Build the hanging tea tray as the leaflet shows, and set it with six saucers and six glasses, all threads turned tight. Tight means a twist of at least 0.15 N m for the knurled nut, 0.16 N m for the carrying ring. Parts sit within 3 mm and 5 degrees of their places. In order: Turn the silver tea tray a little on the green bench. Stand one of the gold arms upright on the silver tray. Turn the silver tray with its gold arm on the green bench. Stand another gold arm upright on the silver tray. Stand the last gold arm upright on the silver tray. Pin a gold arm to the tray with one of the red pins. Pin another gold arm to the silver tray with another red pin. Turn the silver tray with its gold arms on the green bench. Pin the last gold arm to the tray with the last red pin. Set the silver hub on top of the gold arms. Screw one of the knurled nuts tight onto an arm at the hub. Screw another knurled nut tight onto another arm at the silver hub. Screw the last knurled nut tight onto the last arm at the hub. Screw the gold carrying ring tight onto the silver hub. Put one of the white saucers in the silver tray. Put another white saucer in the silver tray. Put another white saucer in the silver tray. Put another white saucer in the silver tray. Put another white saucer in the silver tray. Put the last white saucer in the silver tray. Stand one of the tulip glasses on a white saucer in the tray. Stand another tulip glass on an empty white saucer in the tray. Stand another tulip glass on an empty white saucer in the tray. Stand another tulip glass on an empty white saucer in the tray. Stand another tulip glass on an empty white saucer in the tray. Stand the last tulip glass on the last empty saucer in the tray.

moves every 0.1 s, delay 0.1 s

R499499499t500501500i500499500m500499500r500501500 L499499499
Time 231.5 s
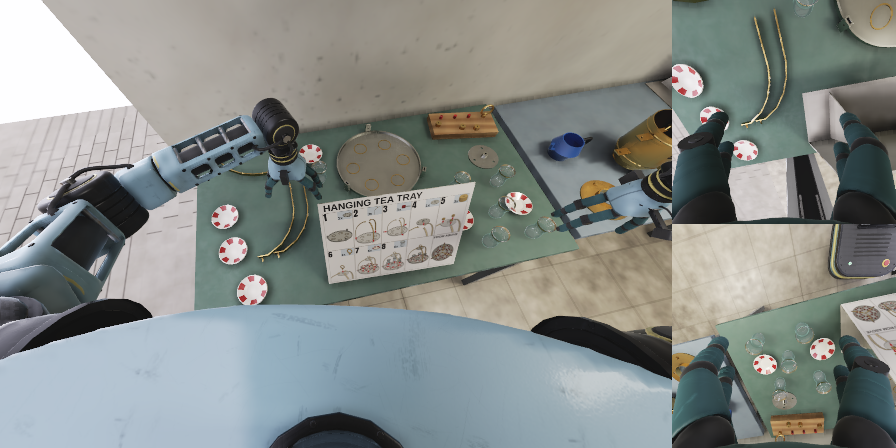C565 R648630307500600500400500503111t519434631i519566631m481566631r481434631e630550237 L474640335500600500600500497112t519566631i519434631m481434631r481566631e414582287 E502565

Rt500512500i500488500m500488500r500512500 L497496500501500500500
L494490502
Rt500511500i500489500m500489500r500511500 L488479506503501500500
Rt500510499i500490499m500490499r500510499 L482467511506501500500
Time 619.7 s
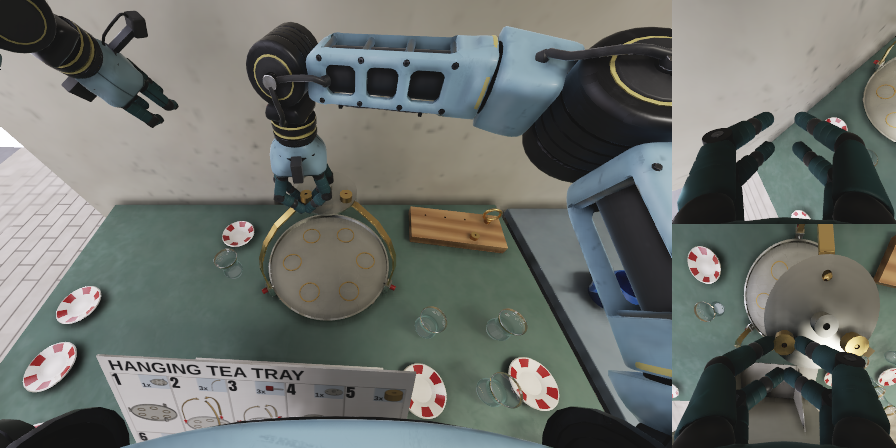C552 R488584323500600501600500506017t519484630i519517631m481505627r481494627e560528296 L420557357499577564571545446020t519518631i519482631m481482631r481518631e384543261 E500552

R493499501500553500500t500516494i500475488m500488494r500512494e487492496
R491499503500566500500i500475489
R491499505500574500500t500516494r500512494
R492499507501576500500t500515495i500476490m500489495r500511495
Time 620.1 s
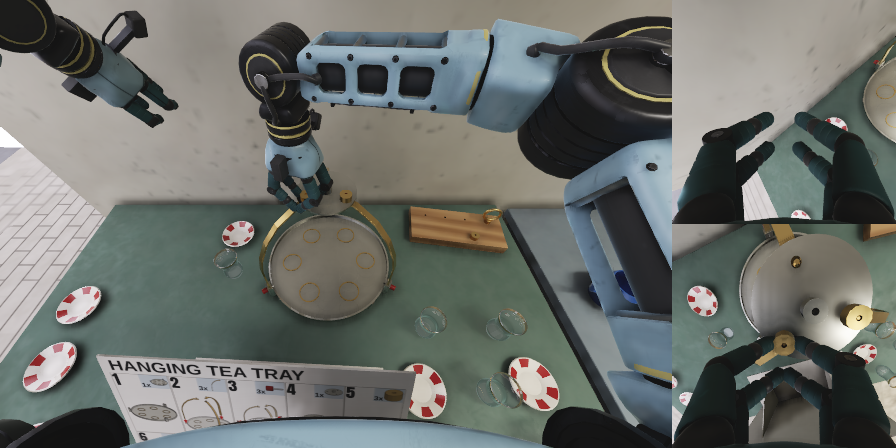C552 R486584324501600500590499457017t519484630i519517631m481505627r481494627e557526295 L420557357499577564571545446020t519518631i519482631m481482631r481518631e384543261 E500552

R494499509501577500500t500514495i500477490m500490495r500510495
R497499510501577500500t500513495i500478491m500491496r500509496
R499499511501577500500t500512496i500480492m500493497r500507497
R501499510500571500500t500511497i500482493m500494498r500505498
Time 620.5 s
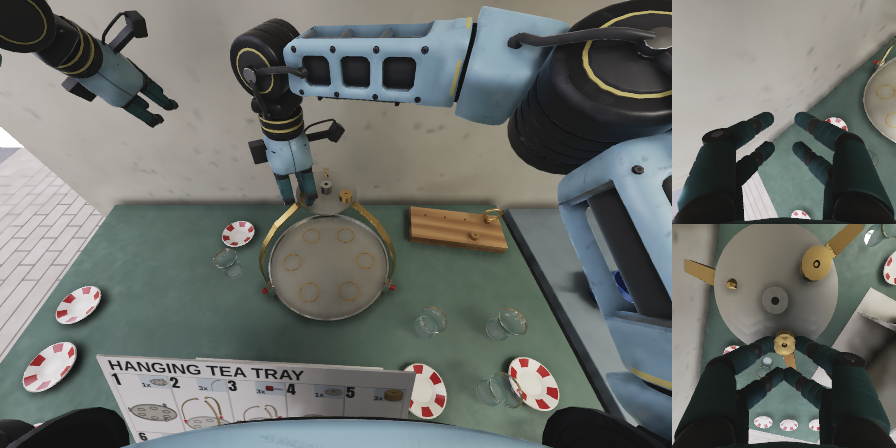C552 R483584327501600500527499404017t519484630i519517631m481505627r481494627e552524293 L420557357499577564571545446020t519518631i519482631m481482631r481518631e384543261 E500552

R502499508500559500500t500510497i500483494m500495498r500504498
R503499505501542501500t500509497i500485495m500497499r500503499
R502499503501524500500t500508497i500487495m500499499r500501499
Rt500506498i500489496m500501500r500499500
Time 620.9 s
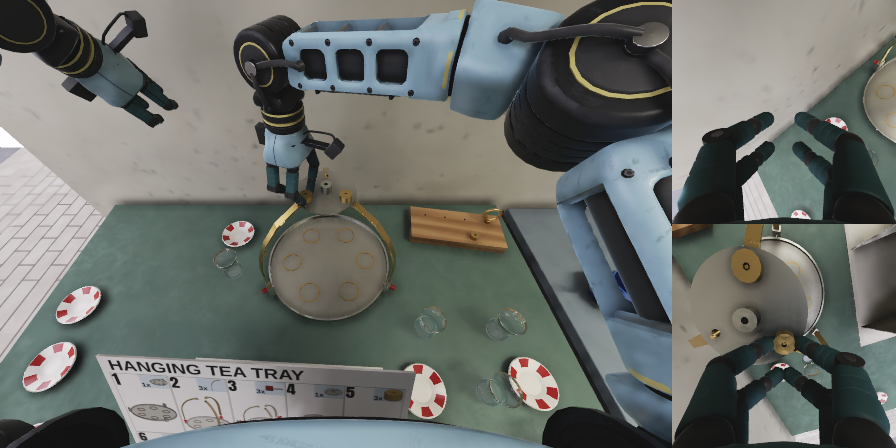C552 R484584330501600499458499409018t519483631i519517631m481506628r481493628e550523292 L420557357499577564571545446020t519518631i519482631m481482631r481518631e383543261 E500552

Rt500505498i500491497m500502501r500498501
Rm500502501r500498501
Rt500506498m500501500r500499500
R501499498500497500500t500505499i500492498m500499500r500501500
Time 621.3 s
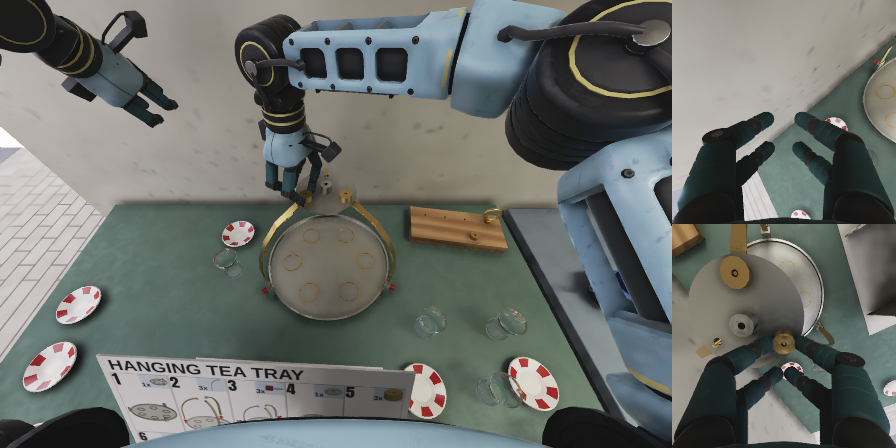C552 R484584330501600500449500414018t519483631i519518631m481508628r481491628e550523292 L420557357499577564571545446020t519518631i519482631m481482631r481518631e383543261 E500552

R500499497500487500500t500502500i500497500m500499500r500501500
R499499495500474500500t500499500i500501500m500501500r500499500e500501500
R499500492500455500500t500497500i500503500m500504500r500496500e502502501
R500500489500440501500t500495499i500505499m500506500r500494500
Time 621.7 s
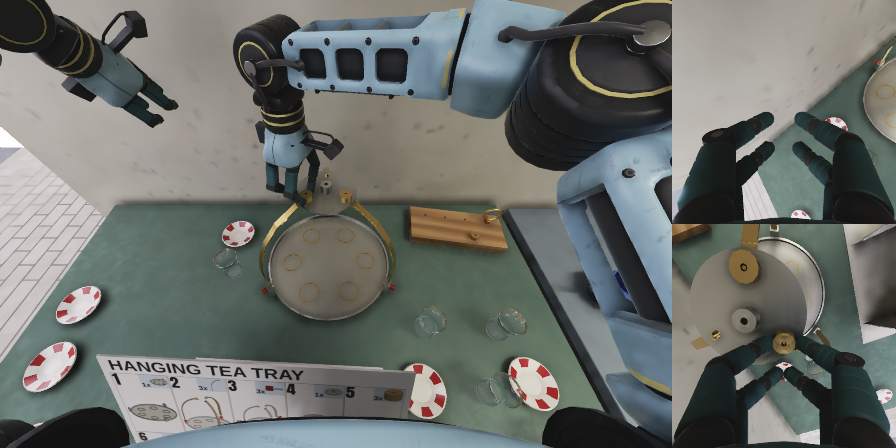C552 R483584330501600500464500407021t519481631i519519632m481508628r481491628e550523292 L420557357499577564571545446020t519518631i519482631m481482631r481518631e384543261 E500552

R502500487500429501500t500494499i500506499m500511501r500490501
R504499487500425500500t500497500i500503500m500511502r500490502
R506499488500423500500i500501500m500509502r500492502
R508499489500423500500m500506502r500494502
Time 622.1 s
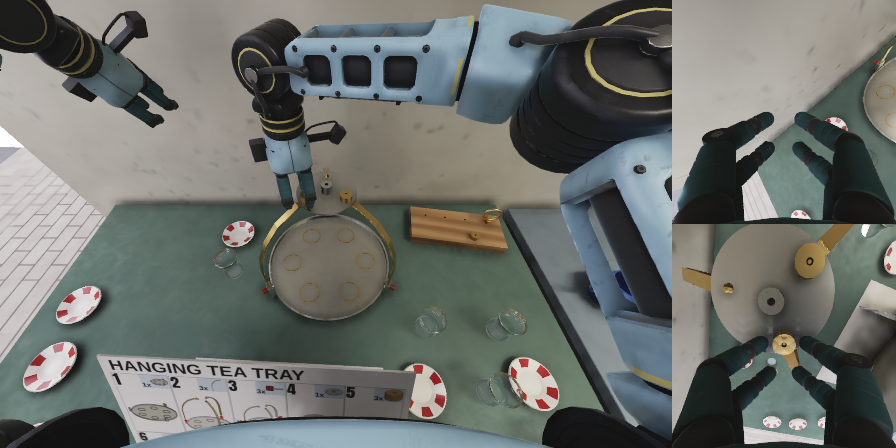C552 R484584326500600500540500408031t519476631i519524631m481518630r481482630e553524293 L420557357499577564571545446020t519518631i519482631m481482631r481518631e384543261 E500552

R510500491500423500500
R511500492500425500500
R511500495500435500500
R509499496500449500500m500501500
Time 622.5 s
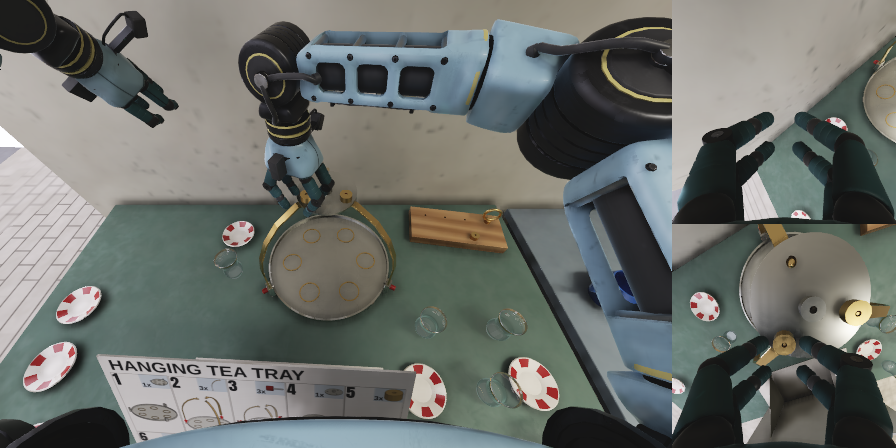C552 R487584323500600500595500470031t519477631i519524631m481522631r481478631e557527295 L420557357499577564571545446020t519518631i519482631m481482631r481518631e384543261 E500552

R506500498500468500500
hold
R502499499500494500500
R502499499
